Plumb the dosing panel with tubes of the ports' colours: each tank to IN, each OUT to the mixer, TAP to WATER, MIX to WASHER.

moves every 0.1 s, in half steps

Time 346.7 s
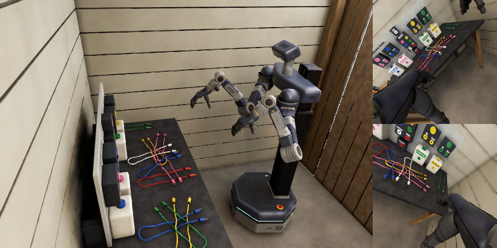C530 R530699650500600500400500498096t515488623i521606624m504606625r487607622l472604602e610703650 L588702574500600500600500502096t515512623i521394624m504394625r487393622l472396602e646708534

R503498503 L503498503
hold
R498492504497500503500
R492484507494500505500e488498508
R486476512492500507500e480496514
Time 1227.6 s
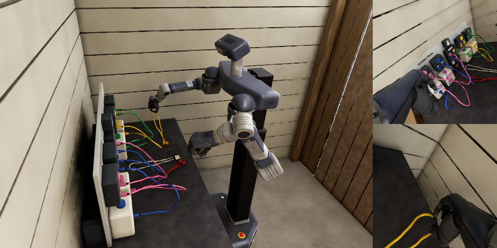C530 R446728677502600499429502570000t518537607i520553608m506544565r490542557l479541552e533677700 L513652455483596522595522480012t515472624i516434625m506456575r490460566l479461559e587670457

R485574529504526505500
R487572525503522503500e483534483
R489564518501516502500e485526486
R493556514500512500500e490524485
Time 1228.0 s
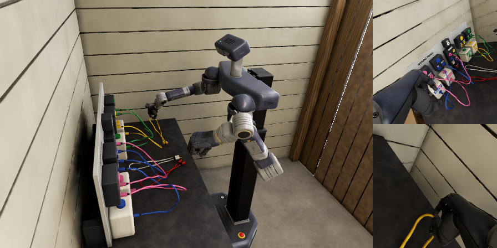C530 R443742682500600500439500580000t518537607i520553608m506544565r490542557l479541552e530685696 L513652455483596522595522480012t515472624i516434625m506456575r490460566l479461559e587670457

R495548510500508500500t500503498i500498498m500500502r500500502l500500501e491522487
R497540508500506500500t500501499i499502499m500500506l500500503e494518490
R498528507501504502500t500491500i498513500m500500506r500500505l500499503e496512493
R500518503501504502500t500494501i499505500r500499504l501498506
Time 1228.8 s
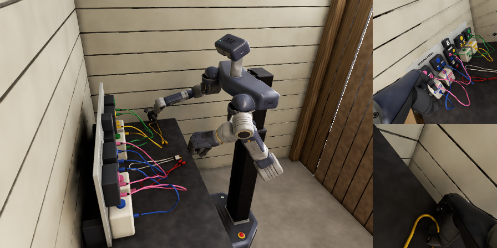C530 R442753683500600500444500583025t516519607i516574608m506544573r490541564l479539559e528689693 L513652455483596522595522480012t515472624i516434625m506456575r490460566l479461559e587670457

Ri500503499
Rt500499500r500499501
Rr500499501
R503496497
R508490491
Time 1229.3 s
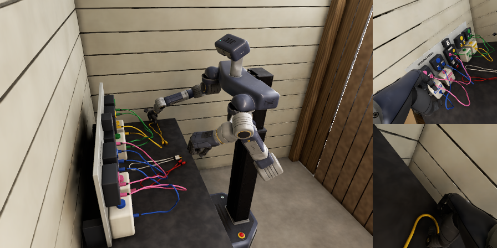C530 R442752683500600500444500583027t516518607i516576607m506543574r490540566l479539559e528689694 L513652455483596522595522480012t515472624i516434625m506456575r490460566l479461559e587670457

R512482487
R516474481
R517472477
R516478481
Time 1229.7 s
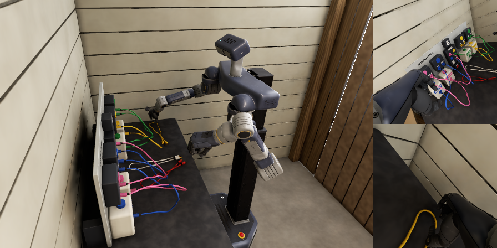C530 R445747678500600500444500583027t516518607i516576607m506543574r490540566l479539559e529689694 L513652455483596522595522480012t515472624i516434625m506456575r490460566l479461559e587670457

R511484488
hold
R502498499
hold
hold
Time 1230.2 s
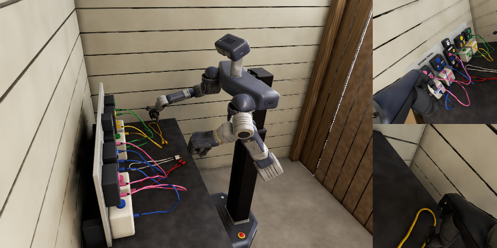C530 R446745677500600500444500583027t516518607i516576607m506543574r490540566l479539559e529689694 L513652455483596522595522480012t515472624i516434625m506456575r490460566l479461559e587670457

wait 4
R502500499
hold
hold
hold
Rt500500501i500501503
Rt501496508i500507510m499501511
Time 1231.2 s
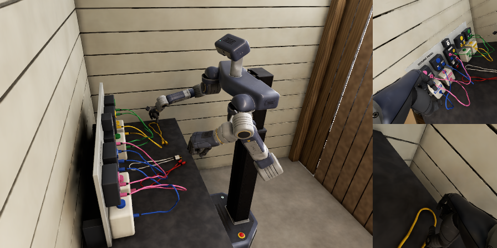C530 R446746677500600500444500583028t516518607i516577609m506543575r490540566l479539559e529689694 L513652455483596522595522480012t515472624i516434625m506456575r490460566l479461559e587670457

Rt502486515i502518516m498511532
Rt502476515i505523514m499540547
Rt499475508i507520506m501560538
Rt499483502m502547519
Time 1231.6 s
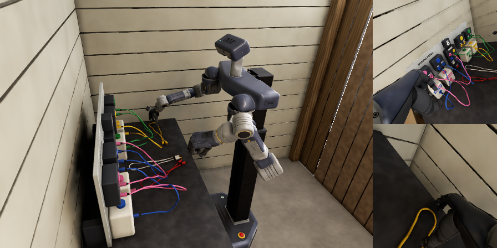C530 R446746677500600500444500583089t517492624i522603625m505589626r490540566l479539559e529689694 L513652455483596522595522480012t515472624i516434625m506456575r490460566l479461559e587670457

Rt497493499i503505499m502529502
hold
Rm500505499
hold
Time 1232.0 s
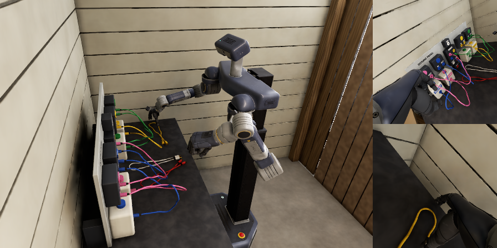C530 R446746677500600500444500583096t515488623i524606624m506606625r490540566l479539559e529689694 L513652455483596522595522480012t515472624i516434625m506456575r490460566l479461559e587670457

R501496502
R503490500
R503478500e498486507
R506464500e498480510
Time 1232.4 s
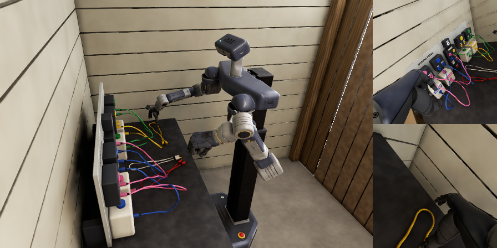C530 R446742677500600500444500583096t515488623i524606624m506606625r490540566l479539559e529688695 L513652455483596522595522480012t515472624i516434625m506456575r490460566l479461559e587670457

R504456499e497482508
R504454499e497484508
R504460499e495484507
R504470499
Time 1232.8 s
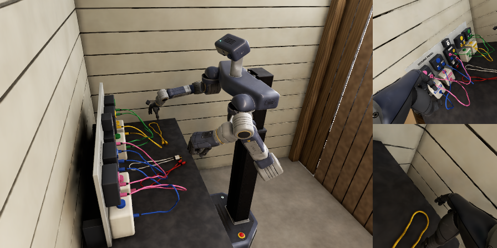C530 R447733676500600500444500583096t515488623i524606624m506606625r490540566l479539559e529684697 L513652455483596522595522480012t515472624i516434625m506456575r490460566l479461559e587670457

R503484500
R501494502
hold
hold
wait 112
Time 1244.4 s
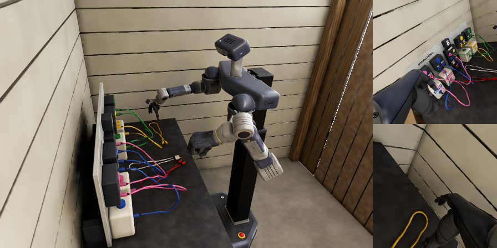C530 R447732676500600500444500583096t515488623i524606624m506606625r490540566l479539559e528683697 L513652455483596522595522480012t515472624i516434625m506456575r490460566l479461559e587670457

R505492493498496501500t500504501i500495501m500496500
R507486484498492501500t500508501i500491501m500495500
R511482470500484503500i500492501m500494500
R512484453500474503500t500508501i500493501m500494501
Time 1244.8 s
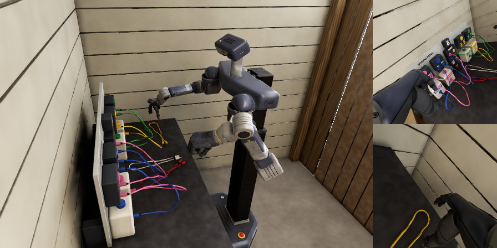C530 R448729671499600500437499577088t515496624i523597625m506600625r490540566l479539559e530683697 L513652455483596522595522480012t515472624i516434625m506456575r490460566l479461559e587670457

R509488440500468503500t500506500i500494500m500494500e501492504
R507496431497464503500t500507500m500491500e497494503
R506500427497464503500t500506500i500496500m500490500e492500499
R506504424497464503500t500506500i500495500e485502495
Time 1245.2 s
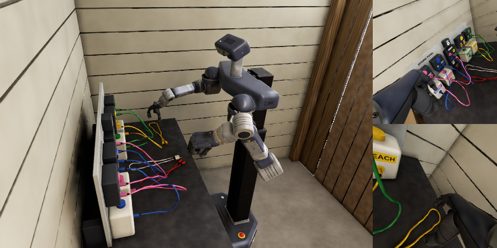C530 R449728656497600498418499558072t515503624i523591625m506590625r490540566l479539559e529682698 L513652455483596522595522480012t515472624i516434625m506456575r490460566l479461559e587670457

R504506425497464503500t500506500i500494500m500495500
R505508430497464503500t500509500i500492500m500492500
R506508437497464503500t500505500m500495500
R507508444497462503500t500508500i500492500m500492500e496494501
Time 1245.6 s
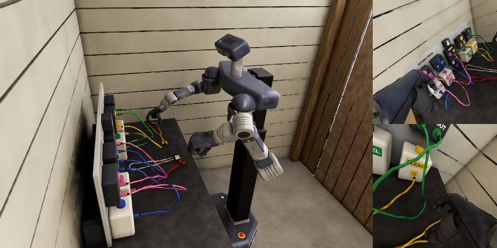C530 R450730640496600495406498533057t515511624i523583625m506582625r490540566l479539559e526683696 L513652455483596522595522480012t515472624i516434625m506456575r490460566l479461559e587670457

R508508454497464503500t500501500i500499500m500499500
R510508462496464501500t500507500i500497500m500496499r500500499l500500499
R513506473496464501500i500494500m500493500r500500501l501500500
R516506481496464501500t500511500i500488500m500488500
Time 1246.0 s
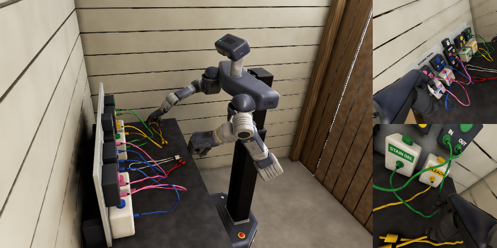C530 R452732632497600492400498506044t515518624i523577625m506576625r490540566l479539559e528681698 L513652455483596522595522480012t515472624i516434625m506456575r490460566l479461559e587670457

R519506489496464501500t500510500i500488500m500489500r500500501l500500501e524470516
R522508495496464501500t500504500i500498500m500499500r500500499l499500500e524460519
R523508499496464501500t501510498i500496499m500496499r500500497l500500498e524454519
R526508499496464501500t500499500i500499500m500499500r500501500l501500500e519450516
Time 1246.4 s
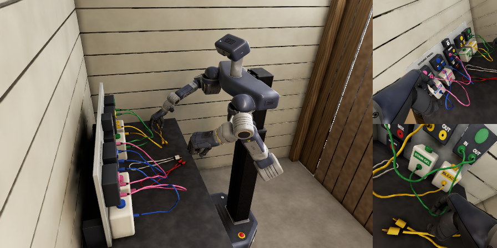C530 R457734631499599489403497478026t515528624i523569625m506569625r490540565l479539559e533673701 L513652455483596522595522480012t515472624i516434625m506456575r490460566l479461559e587670457

R530512498494464500500t500506499i500494499m500495499r500501500l501500500
R533514495496466498500t499498501i500498500m500499500r500500502l500500501
R532514488497472500500t500505499i500498499m500498499r499500500
R531514484497480500500t500497501i500502501m500501501
